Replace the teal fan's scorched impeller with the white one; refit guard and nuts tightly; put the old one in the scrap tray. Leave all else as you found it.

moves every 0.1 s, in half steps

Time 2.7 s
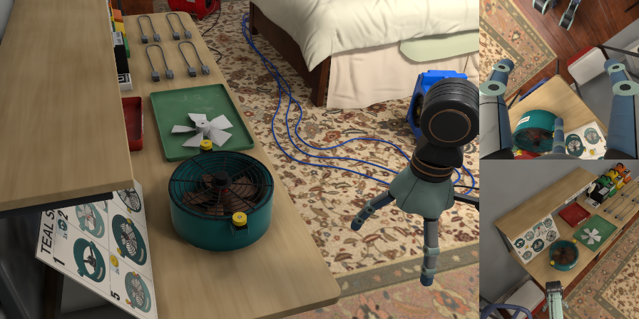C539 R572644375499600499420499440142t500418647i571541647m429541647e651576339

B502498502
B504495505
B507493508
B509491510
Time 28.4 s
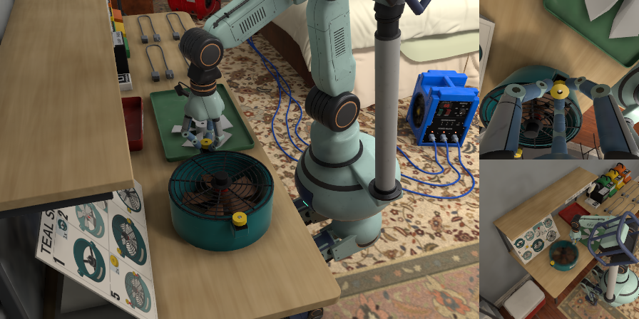C539 R483666473500600500596500528022t500481646i518509646m484510646e552577518

R501498502501510502500t500497500i503501500m498502500
R500500500500530500500t500495500i504502500m497503500
R500500500500562500500t500491500i508505500m492505500
R500500500500594500500t500491500i506504500
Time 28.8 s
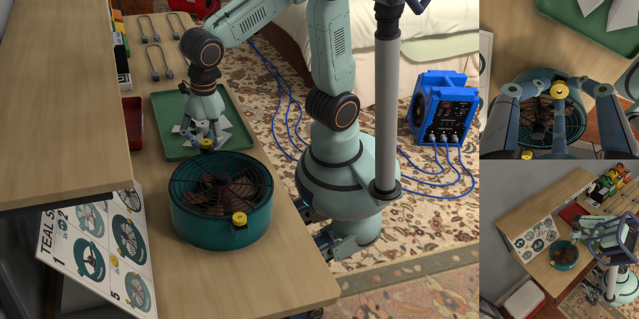C539 R483666473500600500599500517030t500476646i521511647m481512646e552577518

R500500500500610500500t500496500
R500500500500614500500i501501500m498501500
R500500500501614502500
R500500500501612502500
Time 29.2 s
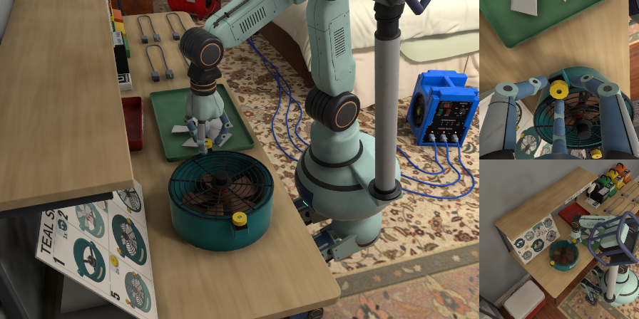C539 R483666473500600500580500439043t500470646i526514647m474515647e552577518

R500500500500612500500
R500500500498614501500
R500500500498614501500
R500500500500614500500t500505500i495498500m504497500
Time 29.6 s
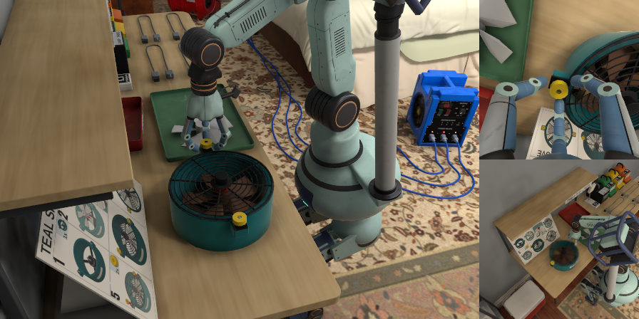C539 R483666473500600500507500400043t500471646i526514647m474515647e553577518

R500500500500612500500
R500500500501612502500t500505500i495498500m505497500
R500500500500610500500t500505500i495497500m505497500
R500500500500602500500t500505500i495497500m505498500
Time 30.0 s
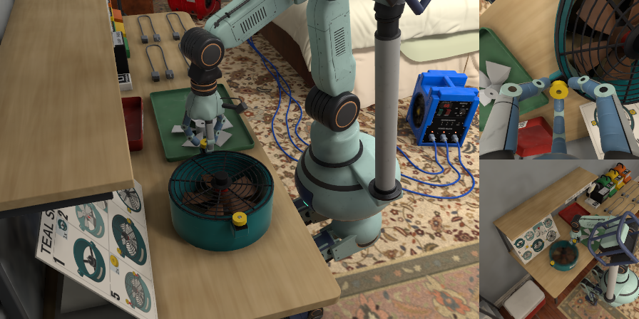C539 R483666473500600500424500435031t500477646i521512647m479512647e552577518

R500500500500566500500t500505500i495497500m505497500
R500500500500526500500t500502500i495497500m501500500
Rt500504499i495497498m505496498
Rt500512495i485492492m515490492
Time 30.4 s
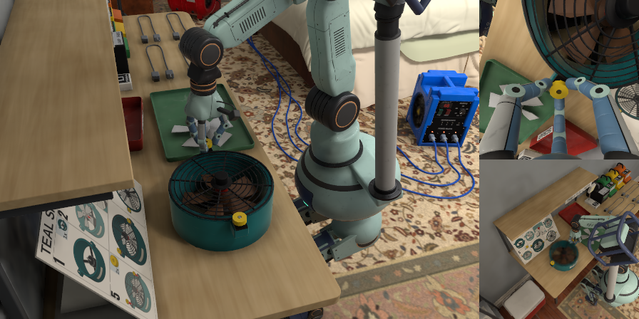C539 R483666473500600500408500461026t500479647i518510648m481512647e552577518

R500500500500492500500t500515493i482490489m519488489
R500500500500452500500t500512494i485492491m515491491
R500500500500408500500t500510495i488493493m513492493
R500498500500388500500t500509496i489492494m513494494
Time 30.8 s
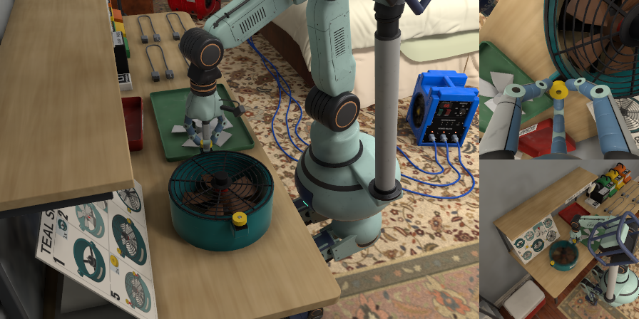C539 R483666473500600500427500432023t500480646i516510646m482510646e552577518

R500498500500382500500
R500498500499382498500t500510496
R500498500499384498500m513493494
R500500500500382500500
